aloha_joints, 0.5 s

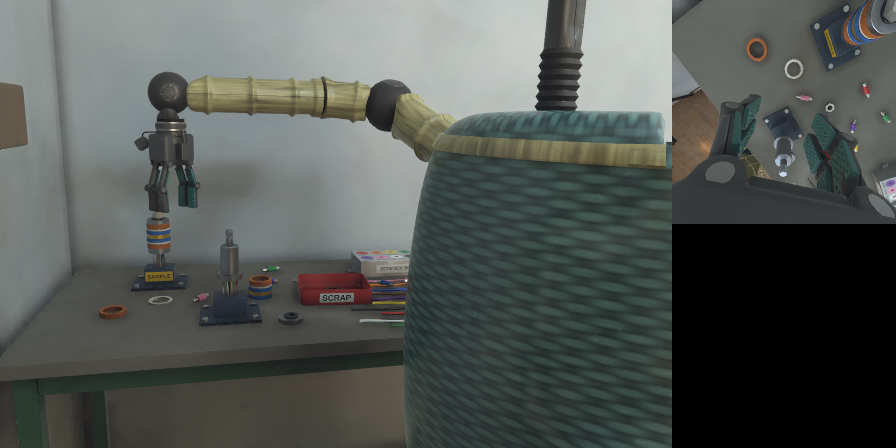R joints 116 32 73 84 112 90 -132, 830 -128 244, -1 0 -100, 1 -100 0, 67. Torso joints 607. Base. Camera -58 634 433, 52 -83 -20, -85 -53 3
[2.020, 0.558, 1.273, 1.467, 1.957, 1.567, -2.299, 0.60, 0.607, 0.000, 0.000, 0.000]

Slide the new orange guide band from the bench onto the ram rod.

[1.948, 0.351, 1.281, 1.205, 1.954, 1.553, -2.350, 0.60, 0.607, 0.000, 0.000, 0.000]
